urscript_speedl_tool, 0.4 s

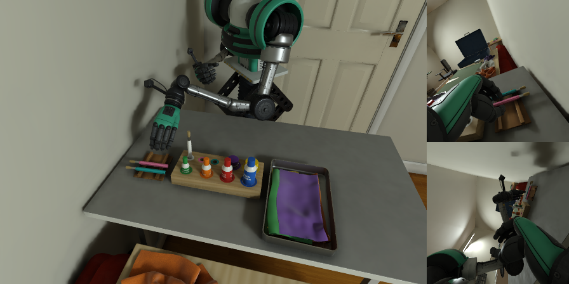R 5 434 1071, 69 -48 -54, -54 14 -83, 18, tips 15 30 125, 21 63 125, 4 63 125, -13 63 121, -28 66 110. L -188 552 695, -29 92 -27, 5 29 95, 18, tips 15 -30 124, 21 -64 126, 4 -63 126, -13 -65 122, -28 -67 109. Base. Camera 630, 1 61 79, 100 -1 0

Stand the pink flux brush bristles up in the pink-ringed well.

speedl(in_tool([0.000, 0.000, 0.000, 0.00, 0.00, 0.00]), a=5) # right
rq_move(207) # right
set_thumb([0.000, 0.000, 0.000]) # right
set_index([0.000, 0.000, 0.000]) # right
set_middle([0.000, 0.000, 0.000]) # right
set_ring([0.000, 0.000, 0.000]) # right
set_little([0.000, 0.000, 0.000]) # right
speedl(in_tool([0.020, -0.041, 0.076, -0.17, -0.33, 0.20]), a=5) # left
rq_move(207) # left
set_thumb([0.000, 0.000, 0.000]) # left
set_index([0.000, 0.000, 0.000]) # left
set_middle([0.000, 0.000, 0.000]) # left
set_ring([0.000, 0.000, 0.000]) # left
set_little([0.000, 0.000, 0.000]) # left
set_base([0.000, 0.000, 0.000])
